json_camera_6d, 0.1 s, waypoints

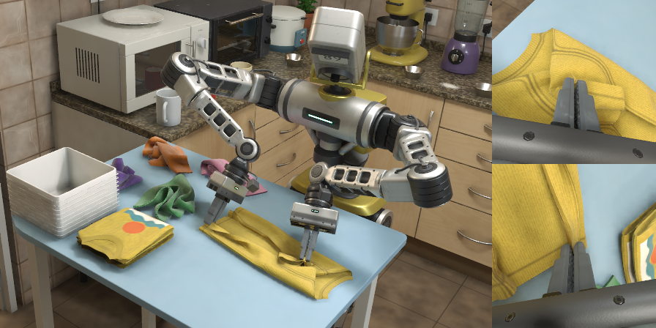R -93 147 1637, -47 88 -4, -51 -31 -80, 3. L 142 218 1494, -26 90 -36, -96 -18 23, 3. Base. Camera 906, 6 -89 -46
{"right": {"position": [-0.093, 0.147, 1.637], "rotation": [0.716, 0.360, -0.598, -0.512, -0.310, -0.801], "gripper": 0.003}, "left": {"position": [0.142, 0.218, 1.494], "rotation": [-0.137, -0.402, -0.905, -0.956, -0.185, 0.227], "gripper": 0.003}, "base": [0.000, 0.000, 0.000]}

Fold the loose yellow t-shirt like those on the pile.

{"right": {"position": [-0.087, 0.132, 1.635], "rotation": [0.716, 0.358, -0.599, -0.516, -0.307, -0.800], "gripper": 0.025}, "left": {"position": [0.147, 0.212, 1.496], "rotation": [-0.142, -0.399, -0.906, -0.954, -0.189, 0.233], "gripper": 0.025}, "base": [0.000, 0.000, 0.000]}
